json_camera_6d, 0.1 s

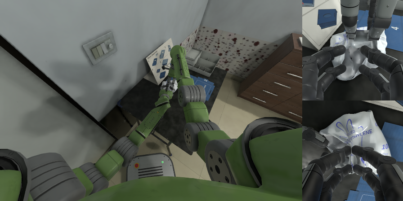R 162 -145 821, 0 55 83, 36 -78 52, 0, tips 18 -8 149, 18 6 147, -18 7 148, -18 -8 149. L 131 -92 813, 25 -47 84, 96 23 -16, 22, tips 18 19 147, 18 -19 146, -18 -18 147, -18 19 146. Base. Head -7 56. Camera 1425, 0 -56 -83
{"right": {"position": [0.162, -0.145, 0.821], "rotation": [-0.934, -0.296, 0.200, 0.357, -0.778, 0.517], "gripper": 0.000, "thumb": [0.018, -0.008, 0.149], "index": [0.018, 0.006, 0.147], "middle": [-0.018, 0.007, 0.148], "ring": [-0.018, -0.008, 0.149]}, "left": {"position": [0.131, -0.092, 0.813], "rotation": [0.120, -0.850, -0.513, 0.961, 0.230, -0.156], "gripper": 0.022, "thumb": [0.018, 0.019, 0.147], "index": [0.018, -0.019, 0.146], "middle": [-0.018, -0.018, 0.147], "ring": [-0.018, 0.019, 0.146]}, "base": [0.000, 0.000, 0.000], "head": [-0.118, 0.979]}

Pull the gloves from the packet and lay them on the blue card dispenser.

{"right": {"position": [0.162, -0.145, 0.821], "rotation": [-0.934, -0.295, 0.200, 0.357, -0.778, 0.518], "gripper": 0.000, "thumb": [0.018, 0.023, 0.130], "index": [0.018, -0.030, 0.122], "middle": [-0.018, -0.031, 0.122], "ring": [-0.018, 0.032, 0.121]}, "left": {"position": [0.130, -0.095, 0.814], "rotation": [0.110, -0.853, -0.511, 0.968, 0.209, -0.141], "gripper": 0.022, "thumb": [0.018, 0.019, 0.147], "index": [0.018, -0.019, 0.146], "middle": [-0.018, -0.019, 0.146], "ring": [-0.018, 0.019, 0.146]}, "base": [0.000, 0.000, 0.000], "head": [-0.116, 0.979]}
